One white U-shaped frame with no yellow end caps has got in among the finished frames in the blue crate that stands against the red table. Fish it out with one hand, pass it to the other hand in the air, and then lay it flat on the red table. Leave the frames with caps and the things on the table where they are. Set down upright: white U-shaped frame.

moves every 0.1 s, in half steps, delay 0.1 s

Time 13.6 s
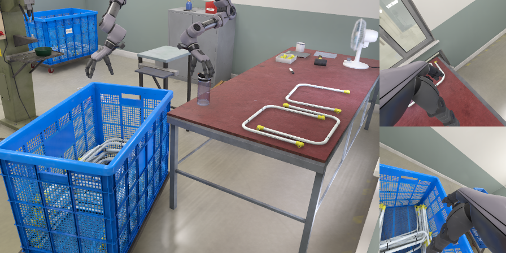C525 R394636686499600497417498445096t515488623i526605624m505606625r484606622l460602603e411535765 L520643721501599485426511566096t515512623i526395624m505394625r484394622l460398603e558570798

hold
B502502500
B507506498
B514513496
B522520495
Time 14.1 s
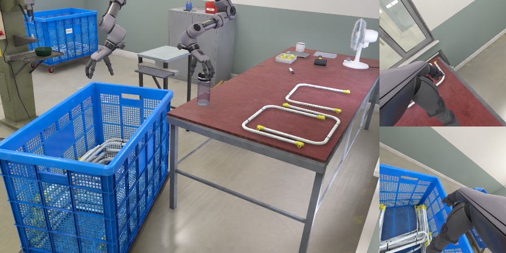C525 R394636684499600497417498445096t515488623i526605624m505606625r484606622l460602603e411535764 L520644719501599485426511566096t515512623i526395624m505394625r484394622l460398603e559570797

B528527494
B535533492
B540537490
B544540489
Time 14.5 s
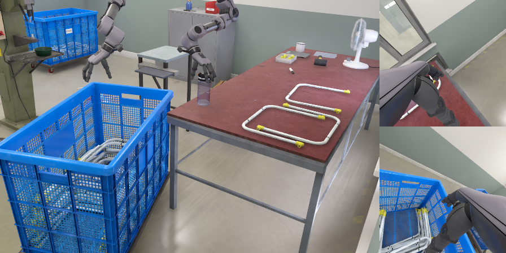C525 R395636669499600497415498447096t515488623i526605624m505606625r484606622l460602603e412535750 L521643701500599485427511568096t515512623i526395624m505394625r484394622l460398603e561570780

B548544488
B551547488
B552549488
B552548488
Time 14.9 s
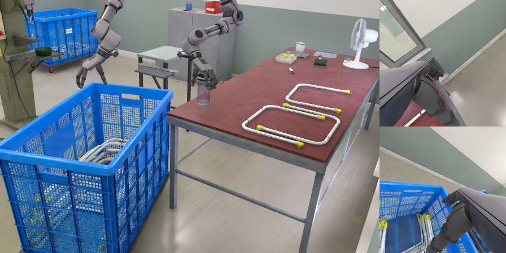C525 R394636644499600497414498450096t515488623i526605624m505606625r484606622l460602603e414535726 L521643672500599484430511570096t515512623i526395624m505394625r484394622l460398603e564570751

B553548487
B551547488
B548545488
B545542489
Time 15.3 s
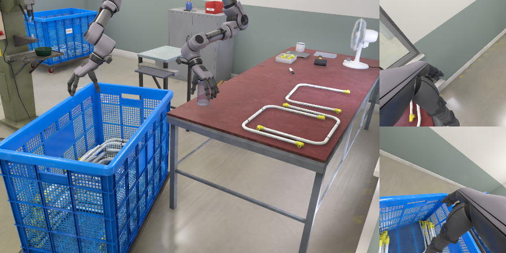C525 R392636618499600497412498453096t515488623i526605624m505606625r484606622l460602603e416535699 L521643641499599485432511573096t515512623i526395624m505394625r484394622l460398603e566570719

B541537490
B535532492
B529527493
B522520495
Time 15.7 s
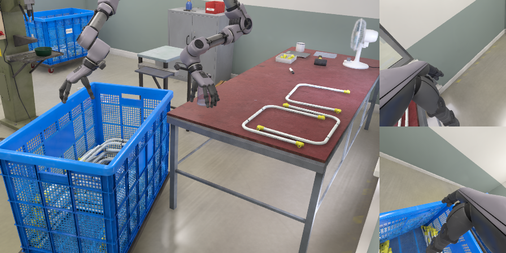C525 R390636598499600497411498455096t515488623i526605624m505606625r484606622l460602603e416535677 L519643618499599485434511575096t515512623i526395624m505394625r484394622l460398603e566570693

B515514496
B508507498
hold
hold
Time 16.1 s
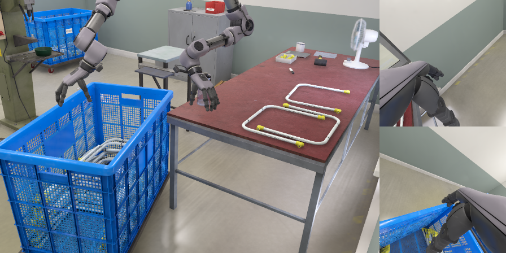C525 R389636592499600497410498456096t515488623i526605624m505606625r484606622l460602603e416535669 L519643610499599485435511575096t515512623i526395624m505394625r484394622l460398603e567570682

hold
hold
hold
R498502501
R490514510497498504500t500503501i500497501m500496500r500496500l501497501 L501502497495504498500t500497501i500503501m500504500r500504500l501503501
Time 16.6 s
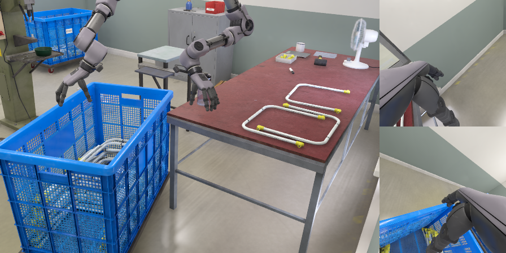C525 R389636592499600497410498456096t515488623i526605624m505606625r484606622l460602603e416535669 L519643611499599485435511575096t515512623i526395624m505394625r484394622l460398603e566570683

R479530520495496507500t500507501i499493501m500493500r501493500l501495503 L501504493487510498500t500493501i499507501m500507500r501507500l501505503
R466550537494494510500t500510501i499490501m500490500r501490500l502493503 L500506491482516496500t500490501i499510501m500510500r501510500l502507503
R458564548492490514500t500511500i499490500m500489500r501490500l501494503 L498504488477520496500t500489500i499510500m500511500r501510500l501506503
R458574557492484514500t500510500i499490500m500489500r501490500l501495502 L496502489475524496500t500490500i499510500m500511500r501511500l501505502
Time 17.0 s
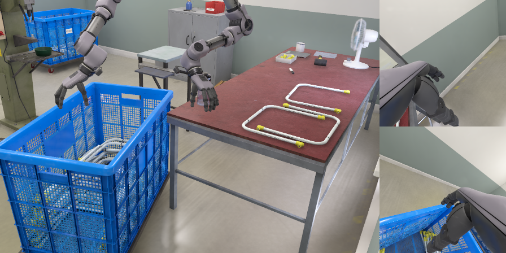C525 R385642596495600494412492454089t515495624i525598626m505599625r485599622l461597606e414538671 L519644609499597477440518578088t515505624i525402626m505401625r485401622l461403606e566570686

R464580563491480512500t500510500i499490500m500489500r501490500l501494502 L492500490475528496500t500490500i499510500m500511500r501511500l501506502
R471584568490476508500t500511500i499490500m500489500r501489500l502492502 L486498492475530496500t500489500i499510500m500511500r501511500l502508502
R478580569491474505500t500511500i499490500m500489500r501489500l502491501 L483498493477530496500t500489500i499510500m500511500r501510500l502509501
R484576570490470503500t500511500i499489500m500489500r501489500l502490501 L479494491477530496500t500499500i500502500m500503500r500505500l502509501
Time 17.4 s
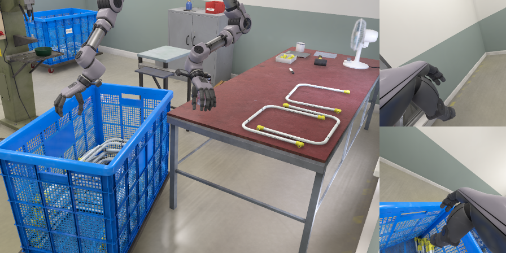C525 R377658609488598486420483443062t515508624i524585626m505585625r486586622l463589609e413550680 L517644606496592461457534584062t515492624i524415626m505415625r486415622l463411609e565569692

R492570573488468502500t500509499i500496499m500498499r500495500l502492500 L476492490480532497500t500490499i500504499m500503499r500505500l502508500
R496548559489474501500t500498500i500499500m500499500r500499500l500499500e521556559 L478494494485526497500t500501500i500502500m500502500r500501500l500501500
R499526539489482501500t500499500i500498500m500498500r500498500l500498500e527542545 L483496493490520499500t500497500i500505500m500505500r500504500l500502500
R497516529491484500500t500501500l501496500e526540547 L482496492491516500500t500498500i500501500m500500501l501503500
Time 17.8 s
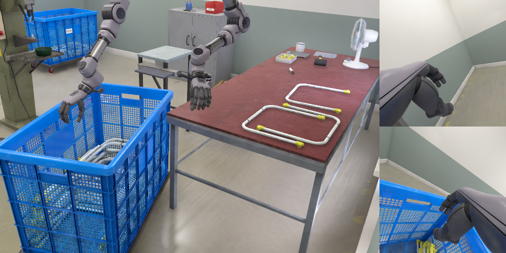C525 R375671623491597477434477429044t515518624i523577625m505578625r487577622l465579609e414563694 L512643604489586451476546586048t515484624i523421625m505421625r486422622l465421609e564568696

R500516534492486502500t501516498i499492499m500497499e511542562 L484496495491516500500t501481497i499509499m500503499
R497508545489482506500t500501500i500499500m500499500l500499500e512548585 L475494496491522500500t500499500i500502500m500502500l500501500
R495498553482476510500t500499500i500501500l500499500e513548600 L466490491488530500500t500498500i500502500l500501500
R502488567481470511500e526550611 L463488486487534500500t499507501i500497500
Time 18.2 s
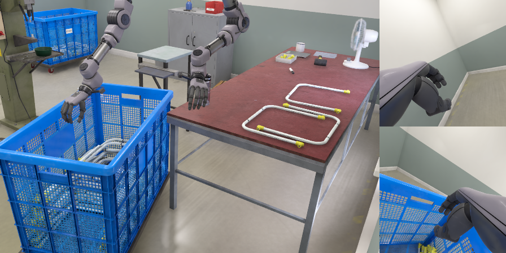C525 R374674629492595470443471423033t516525623i523571625m505574625r487575622l466575609e418572706 L507641602482583448488551585033t516474623i523428625m505424625r487424622l466424609e563568696

R504476582482470512500 L458490486487536500500
R514470593486472512500 L456488485488536500500
R520466599492474511500 L455488484491536500500
R522466599498478508500 L453486480493536499500
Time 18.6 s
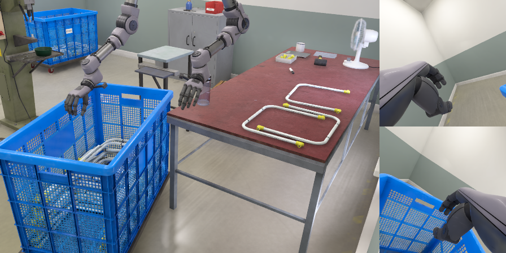C525 R375670645492590458463458417040t515520624i523574625m505574625r487575622l466575609e425581730 L498639599469579446510559580041t515481624i523425625m505425625r487424622l466424609e563569694

R524466598504484507500 L452484478493538499500
R523464597507488505500 L451482477496538500500
R523460592512490505500 L452480474496538497500
R518464575511494503500 L451476468498538496500e496512452
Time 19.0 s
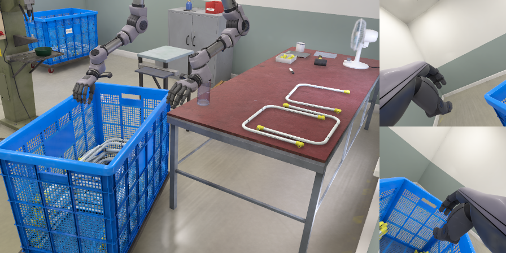C525 R380663666493591459476459412040t515520624i523574625m505574625r487575622l466575609e435582753 L488636595456576453531562572041t515481624i523425625m505425625r487424622l466424609e563571687

R513470552508496502500 L448472463500538496500e487514450
R505482527 L447466456501536493500
L444458448501536490500
R500500500500500500500 L444444439502534487500
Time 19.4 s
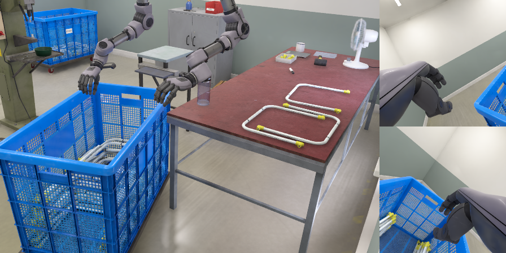C525 R383657678492593465480464409040t515520624i523574625m505574625r487575622l466575609e440580765 L477630588447578466551561560041t515481624i523425625m505425625r487424622l466424609e561574677

R499500498 L446434434501528486500
L448426435500522484500
L448418435501518486500
L452412442501512486500
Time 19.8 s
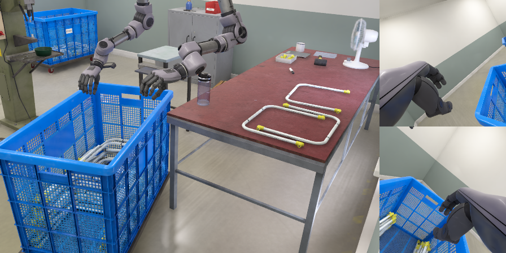C525 R383657678492593465480464409040t515520624i523574625m505574625r487575622l466575609e441580765 L466618576450584478569554548041t515481624i523425625m505425625r487424622l466424609e555576660

L455406447500510488500
L457404455500506491500
L459398459498504492500
L460398469499502494500
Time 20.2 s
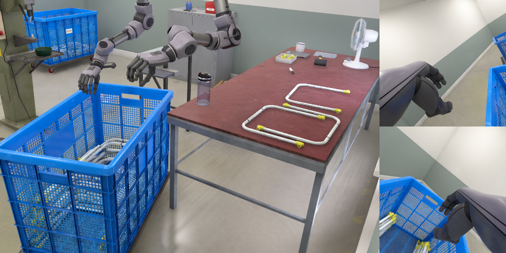C525 R383657678492593465480464409040t515520624i523574625m505574625r487575622l466575609e441580765 L456599564456588483577547543041t515481624i523425625m505425625r487424622l466424609e546576645

L462394475499500494500
L465396482
L468394488496498497500
L470390496
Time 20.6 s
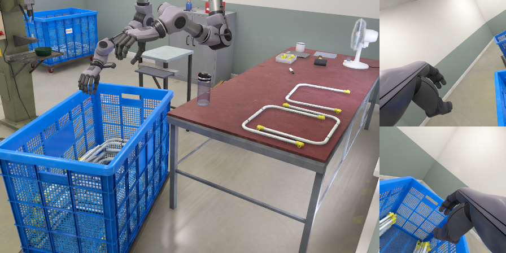C525 R383657678492593465480464409040t515520624i523574625m505574625r487575622l466575609e441580765 L449577559460590482579544542041t515481624i523425625m505425625r487424622l466424609e535574635

L471390502
L474390507498498501500
L479390511496498502500
L483390519496498502500
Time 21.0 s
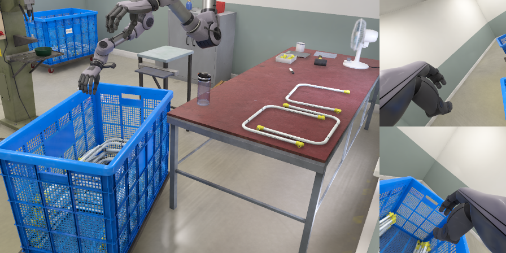C525 R383657678492593465480464409040t515520624i523574625m505574625r487575622l466575609e441580765 L443554558460590480579544543041t515481624i523425625m505425625r487424622l466424609e522571627

L488398520498498501500
L493416520498498501500
L497436515
L499464510498500501500
